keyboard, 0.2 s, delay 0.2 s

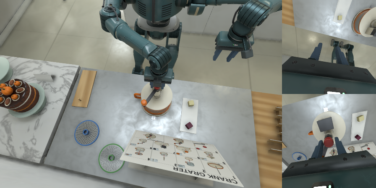R 33 626 305, -1 100 -1, 99 1 -15, 38. L 304 537 383, 1 100 0, -99 0 17, 44. Base. Camera 1648, -6 92 39, 100 7 0

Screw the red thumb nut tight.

R> x36
